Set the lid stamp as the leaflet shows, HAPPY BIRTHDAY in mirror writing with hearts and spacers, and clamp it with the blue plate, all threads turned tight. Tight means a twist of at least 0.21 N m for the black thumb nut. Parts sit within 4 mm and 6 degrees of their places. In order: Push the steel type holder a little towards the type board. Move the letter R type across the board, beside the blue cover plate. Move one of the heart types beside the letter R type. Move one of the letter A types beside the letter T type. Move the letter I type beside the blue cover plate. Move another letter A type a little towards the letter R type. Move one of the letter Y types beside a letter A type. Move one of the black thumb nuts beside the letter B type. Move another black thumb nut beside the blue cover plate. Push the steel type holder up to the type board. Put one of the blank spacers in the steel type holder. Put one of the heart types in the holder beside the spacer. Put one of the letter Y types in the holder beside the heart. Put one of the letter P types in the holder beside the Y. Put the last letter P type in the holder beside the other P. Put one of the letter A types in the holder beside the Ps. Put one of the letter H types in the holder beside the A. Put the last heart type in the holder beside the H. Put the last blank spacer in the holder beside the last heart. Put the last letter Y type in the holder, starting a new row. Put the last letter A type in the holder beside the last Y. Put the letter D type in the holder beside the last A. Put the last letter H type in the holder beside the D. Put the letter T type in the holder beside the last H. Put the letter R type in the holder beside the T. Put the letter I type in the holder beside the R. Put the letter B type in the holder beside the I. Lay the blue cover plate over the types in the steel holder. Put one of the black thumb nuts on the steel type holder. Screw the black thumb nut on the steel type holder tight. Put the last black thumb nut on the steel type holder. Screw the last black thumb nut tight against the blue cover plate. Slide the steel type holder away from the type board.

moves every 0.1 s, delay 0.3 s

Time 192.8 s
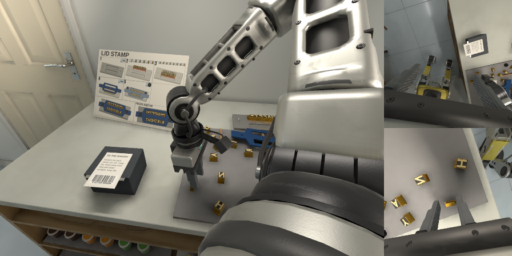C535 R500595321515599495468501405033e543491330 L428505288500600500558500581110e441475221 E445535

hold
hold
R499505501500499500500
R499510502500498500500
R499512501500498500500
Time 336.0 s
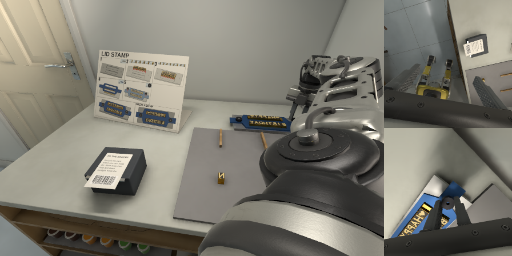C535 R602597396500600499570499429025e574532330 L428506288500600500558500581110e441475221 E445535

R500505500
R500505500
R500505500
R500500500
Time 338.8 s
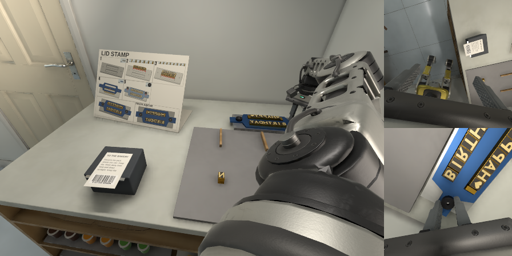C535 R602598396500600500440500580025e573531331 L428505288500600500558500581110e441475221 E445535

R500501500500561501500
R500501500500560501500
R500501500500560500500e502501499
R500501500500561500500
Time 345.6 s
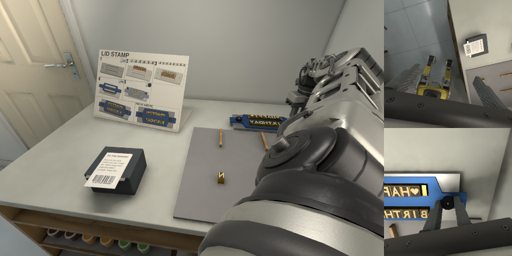C535 R602599396500600500599500510025e572530332 L428505288500600500558500581110e441475221 E445535

R500500500500443500500
R500500500500443500500
R500500500500443500500
R500500500500443500500
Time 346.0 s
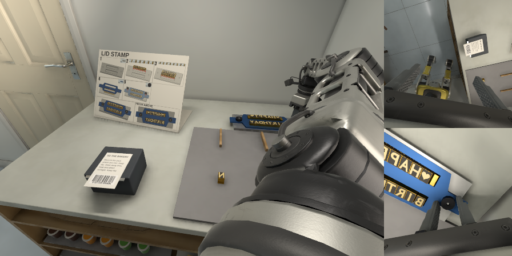C535 R602599396500600500573500568034e573530331 L428505288500600500558500581110e441475221 E445535

R500500500500443500500
R500500500500443500500
R500500500500443500500
R500500500500443500500
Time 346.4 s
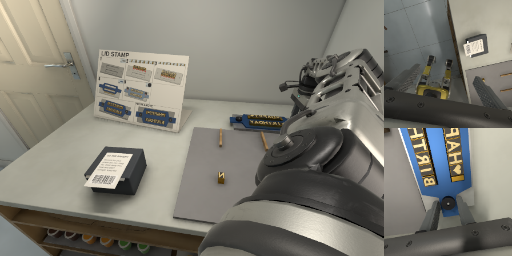C535 R602599396500600500508500600034e573530331 L428505288500600500558500581110e441475221 E445535

R500500500500443500500
R500500500500443500500
R500500501500444500500
R500500501500444500500
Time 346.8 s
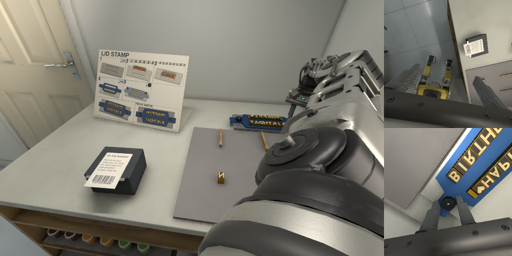C535 R602599396500600500430500572034e573530331 L428505288500600500558500581110e441475221 E445535

R500501500500443500500
R500500499500443500500
R500500500501443500500
R500500500501443501500
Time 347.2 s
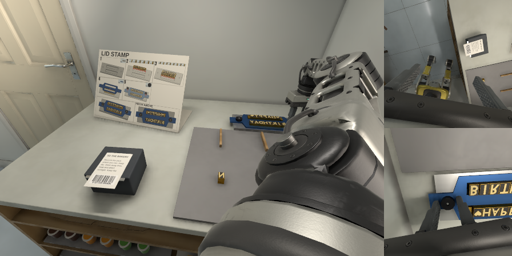C535 R602599396500600499400500496034e572531332 L428505288500600500558500581110e441475221 E445535

R500500500500443500500e503504499
R500500500500443500500
R500500500500443500500
R501500500500443500500
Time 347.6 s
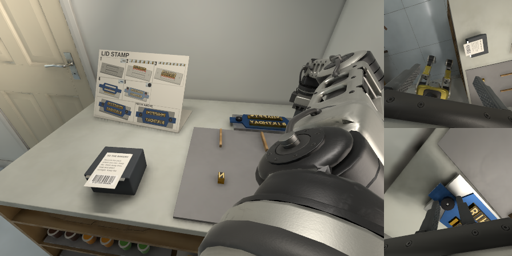C535 R602599396500600500445500416034e573530331 L428505288500600500558500581110e441475221 E445535

R500500500500443500500
R499500500500443500500
R500500500500447500500
R500500500500467500500
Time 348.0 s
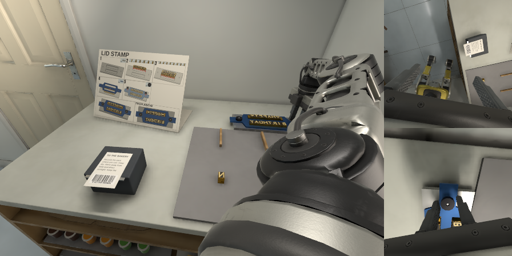C535 R602599396500600500527500404034e574532331 L428505288500600500558500581110e441475221 E445535

R500500500500492500478
R500500500500523500500
R500500500500548500500
R500500500500559500500
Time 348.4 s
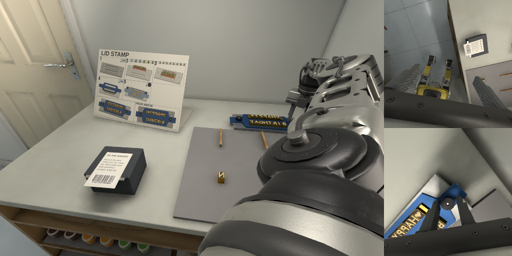C535 R602599396500600500577500436034e574532331 L428505288500600500558500581110e441475221 E445535

R500500500500560500500
R501500500500560500500
R501500500499561500500
R501500500499561500500
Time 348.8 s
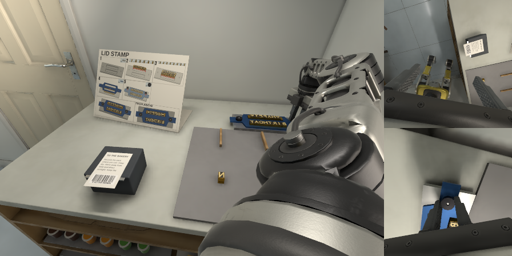C535 R602599396500600500519500402026e574531331 L428505288500600500558500581110e441475221 E445535

R500500499500560500500
R500500499500560499500
R500500499500561500500e503500499
R500500500500561500500 Le500498499
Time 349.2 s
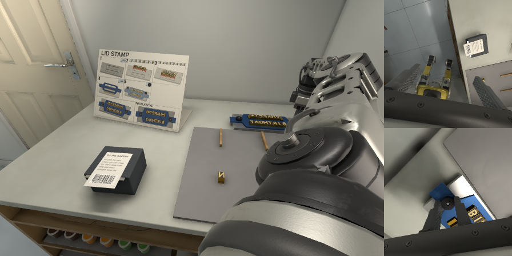C535 R602599396500600500444499417026e573531332 L428505288500600500558500581110e441475221 E445535

R500500500500561500500
R500500500500561500500
R500500500500560500500
R500500500500560500500
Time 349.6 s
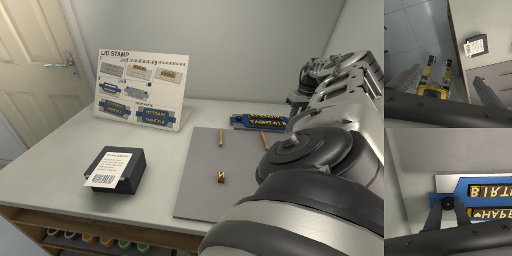C535 R602599396500600500400500504025e573531331 L428505288500600500558500581110e441475221 E445535

R500500500500561500500
R501500500500561500500e501503500
R501500500500560500500
R501500500500560500500
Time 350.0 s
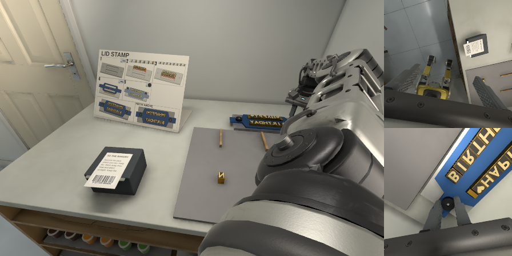C535 R602599396500600500440500580025e573530331 L428505288500600500558500581110e441475221 E445535

R501500500500561500500
R501500500500561500500
R501500499500561500500
R501500499500561500500
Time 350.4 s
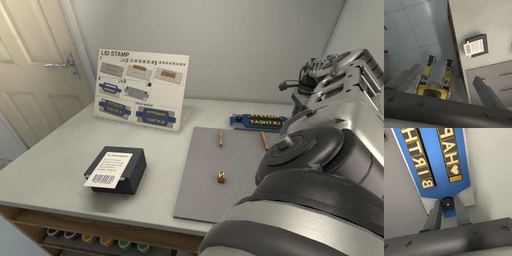C535 R602599396500600500526500597025e573530331 L428505288500600500558500581110e442475221 E445535

R501500499500556500500
R500500499499535500500
R500500499499509500510
R500500499500479500509
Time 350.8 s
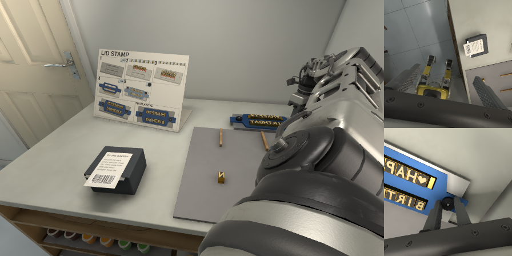C535 R602599396500600500592500540025e572529332 L428505288500600500558500581110e442475221 E445535

R500500499500456500500
R500500500500445500500
R500501500500443500500
R500501500500443500500
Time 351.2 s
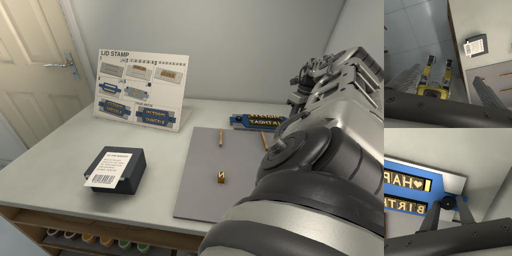C535 R602599396500600500591500542034e572529332 L428505288500600500558500581110e441475221 E445535

R500500500500443500500
R500500500500443500500
R500500500500443500500
R500500500500443500500
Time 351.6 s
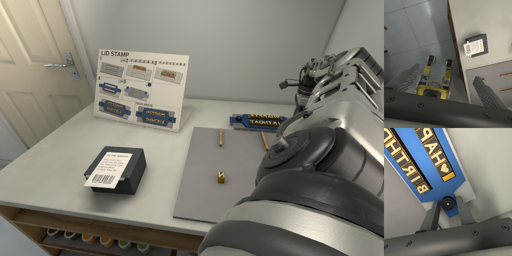C535 R602599396500600500529500596034e572529332 L428505288500600500558500581110e441475221 E445535

R500500500500443500500
R500500500500443500500
R500500500500443500500
R500500500500443500500
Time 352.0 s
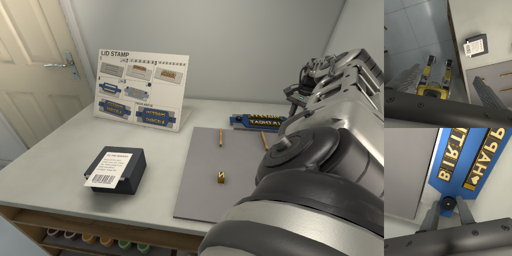C535 R602599396500600500447500585034e572530332 L428505288500600500558500581110e441475221 E445535

R500500500500444500500e503503498
R500500500500444500500
R499500501500443500500
R500500500500443500500
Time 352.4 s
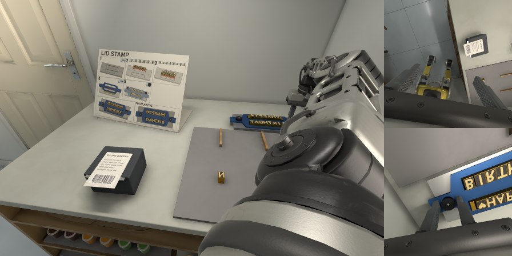C535 R602599396500600499401500517034e572531332 L428505288500600500558500581110e441475221 E445535

R500500500500443500500
R501500500500443500500
R500500500500443500500
R500500500500443500500
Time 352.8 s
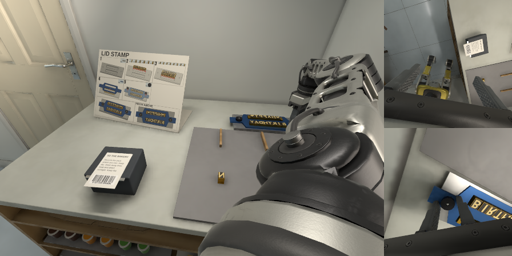C535 R602599396500600499422500438034e573532331 L428505288500600500558500581110e441475221 E445535

R500500500500443500500
R500500500500443500500
R500500500500443501500
R500500500500443500500
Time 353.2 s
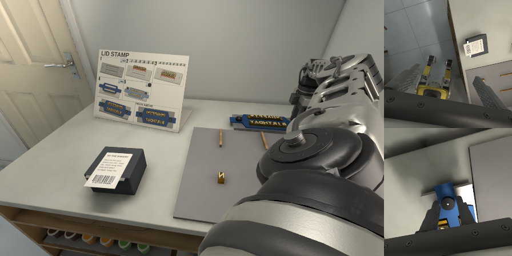C535 R602599396500600500495500400034e573532331 L428505288500600500558500581110e441475221 E445535

R500500500500447500500
R500500500500467500500
R499500500500488500500
R500500500
